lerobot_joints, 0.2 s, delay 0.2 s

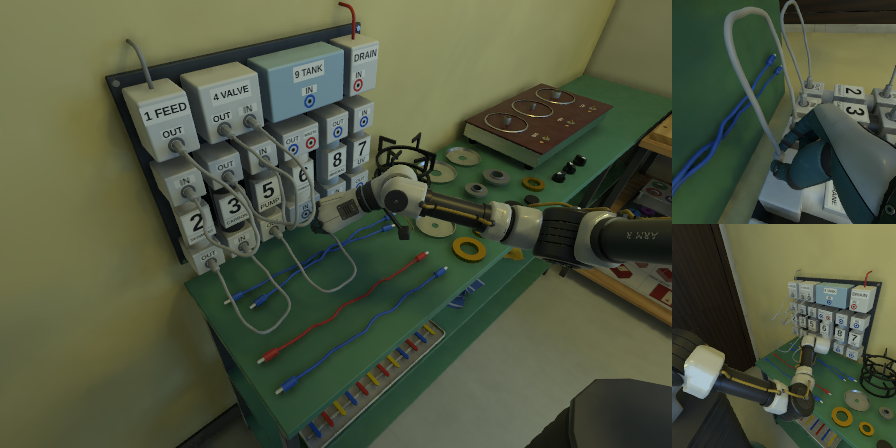R joints 11 45 86 61 -40 -83, 560 -507 896, 63 -44 -65, 57 82 0, 4, tips 15 33 124, 16 58 126, 7 45 63, -10 43 55, -22 41 51. Torso joints 374. Base. Camera 388 119 1481, 15 -73 -67, -98 -21 1
{"j1.pos": 11.0, "j2.pos": 44.8, "j3.pos": 86.0, "j4.pos": 61.2, "j5.pos": -39.9, "j6.pos": -83.0, "grip.pos": 4, "thumb_x.pos": 14.8, "thumb_y.pos": 32.6, "thumb_z.pos": 124.4, "index_x.pos": 16.0, "index_y.pos": 57.8, "index_z.pos": 125.7, "middle_x.pos": 6.9, "middle_y.pos": 44.7, "middle_z.pos": 62.8, "ring_x.pos": -9.7, "ring_y.pos": 43.3, "ring_z.pos": 55.4, "little_x.pos": -21.9, "little_y.pos": 41.3, "little_z.pos": 51.0, "t1.pos": 374.1, "forward.pos": 0.0, "left.pos": 0.0, "turn_left.pos": 0.0}

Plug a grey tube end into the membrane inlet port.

{"j1.pos": 11.8, "j2.pos": 43.2, "j3.pos": 84.9, "j4.pos": 57.6, "j5.pos": -38.1, "j6.pos": -81.7, "grip.pos": 0, "thumb_x.pos": 16.8, "thumb_y.pos": 48.6, "thumb_z.pos": 119.5, "index_x.pos": 18.6, "index_y.pos": 42.2, "index_z.pos": 120.0, "middle_x.pos": 6.8, "middle_y.pos": 44.8, "middle_z.pos": 63.3, "ring_x.pos": -9.8, "ring_y.pos": 43.6, "ring_z.pos": 55.3, "little_x.pos": -21.5, "little_y.pos": 41.3, "little_z.pos": 51.0, "t1.pos": 374.1, "forward.pos": 0.2, "left.pos": -0.2, "turn_left.pos": 0.0}
